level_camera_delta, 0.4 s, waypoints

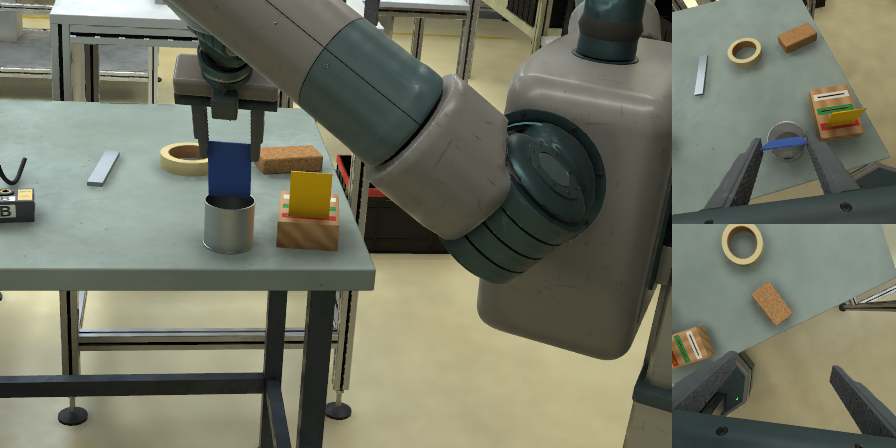R 60 373 1677, 0 100 0, 43 0 90, 128. L -109 474 1310, 0 82 57, 100 0 0, 59. Camera 634, 3 40 91, 100 -8 0

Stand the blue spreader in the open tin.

R500500500500500500500 L500556509500500499490
